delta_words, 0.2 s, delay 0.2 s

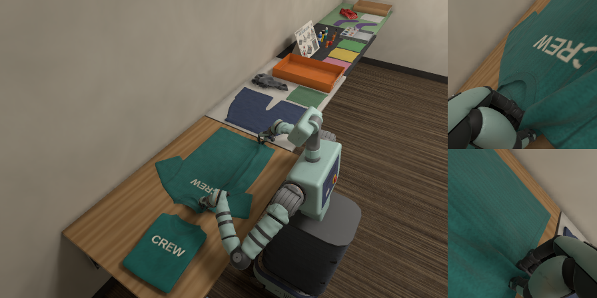R 250 1268 1418, 0 100 0, -83 0 56, 0, tips 15 38 102, 19 49 105, 6 47 105. L -98 1268 900, 0 100 0, 83 0 -56, 0, tips 15 -36 102, 18 -49 105, 5 -47 104. Base. Camera 1302, 0 68 73, 100 0 0

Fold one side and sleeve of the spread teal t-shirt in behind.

R right 12 up 46 near 8 tipaway 0t503530480i497474486m498488493 L right 12 up 46 near 8 tipaway 0t504468479i498525486m499511494 B500500500
